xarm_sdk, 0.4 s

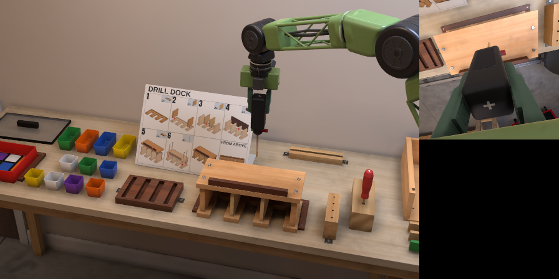R 929 115 366, -1 0 -100, -74 -67 1, 41. Base. Camera -250 1138 1224, 69 -49 -53, -58 -82 1
arm.set_servo_cartesian([929.0, 115.1, 365.7, 179.3, 0.4, -47.9])
arm.set_gripper_position(338)
base.move(0.0, 0.0, 0.0)

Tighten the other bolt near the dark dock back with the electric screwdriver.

arm.set_servo_cartesian([1001.2, 176.0, 340.4, 180.0, 0.1, -48.9])
arm.set_gripper_position(258)
